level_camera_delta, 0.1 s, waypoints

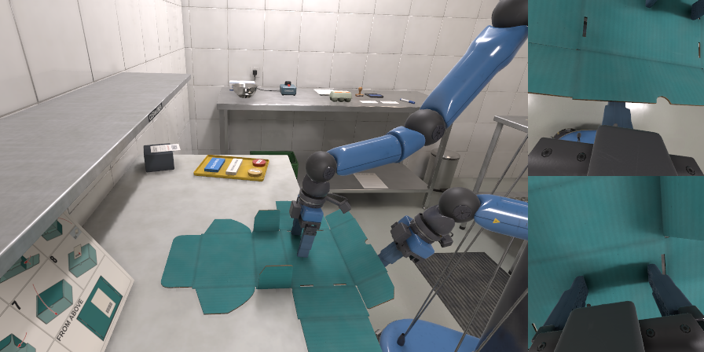R 114 521 689, -15 99 -1, -8 0 100, 85. L 304 511 602, -53 84 16, 3 -17 99, 0. Base. Camera 1387, 1 43 90, 100 -3 0

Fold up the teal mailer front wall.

R501514501499500500501 L441459495506502482500 B500500500
